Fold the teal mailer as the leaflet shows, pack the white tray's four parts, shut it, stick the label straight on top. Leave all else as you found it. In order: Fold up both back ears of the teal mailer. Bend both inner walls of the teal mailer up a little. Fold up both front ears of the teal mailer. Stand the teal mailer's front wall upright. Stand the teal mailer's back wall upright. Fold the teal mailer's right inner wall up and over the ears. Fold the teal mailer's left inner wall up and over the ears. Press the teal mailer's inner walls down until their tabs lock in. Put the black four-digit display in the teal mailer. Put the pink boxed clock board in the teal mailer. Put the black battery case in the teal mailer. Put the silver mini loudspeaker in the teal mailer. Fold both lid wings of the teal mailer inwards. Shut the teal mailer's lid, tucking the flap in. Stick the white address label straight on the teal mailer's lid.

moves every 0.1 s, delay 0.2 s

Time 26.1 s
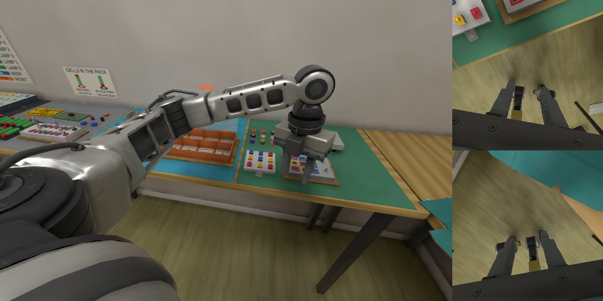C536 R606578267494600506571508430040e616525192 L542578330506600494571491430040e470543341 E543536

R501500500 L501500500 B518500479
R502501500 B529499466
L502501501 B539499455
L502500500500501500500 B548498444
B555497436
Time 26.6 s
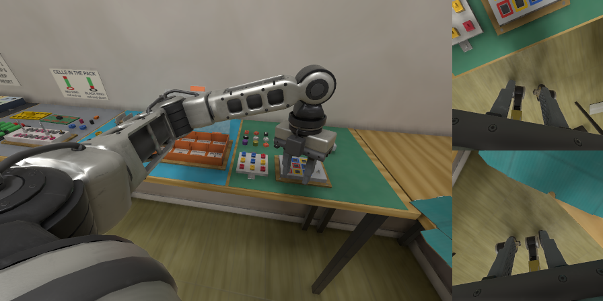C536 R606578267494600506571508430040e617525191 L543578330506600494571491430040e474543343 E543536

R501501500 B561496429
B564495425
R501500499 B566495422
L501500499 B565495423
B563496425
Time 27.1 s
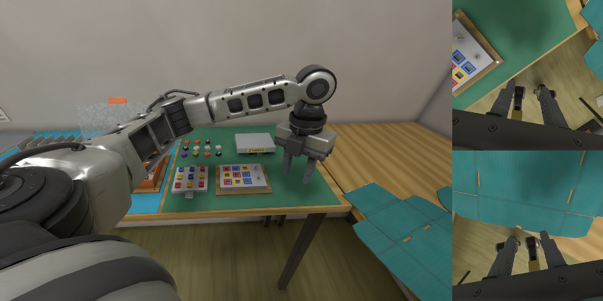C536 R606578267494600506571508430040e618525190 L543578330506600494570491429040e476543344 E543536

B559496430
B553497437
L499500500 B546497446
R499500500 B537498457
B527499468
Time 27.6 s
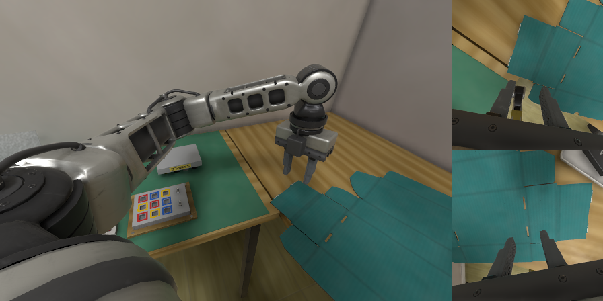C536 R606578266494600506571509430040e616525191 L543578330506600494570491429040e470543340 E543536

B515500481
R499499500 L498499500
R498499500
hold
R500500501
